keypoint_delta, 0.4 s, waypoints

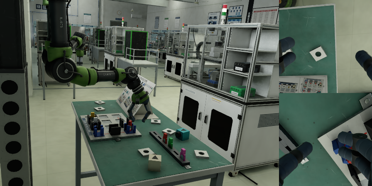R 24 426 1150, -1 100 -1, -100 -1 10, 35, tips 0 -27 146, 12 25 147, -12 25 146. L -425 272 1730, 0 100 0, -21 0 98, 84, tips 0 52 146, 12 -50 147, -12 -50 147. Base. Camera 530, 2 24 97, 100 -7 0

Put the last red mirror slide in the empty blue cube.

R633510452508498501500500505t500500500i500500500m500500500 L500500500499500505501500496t500500500i500500500m500500500 B500500500
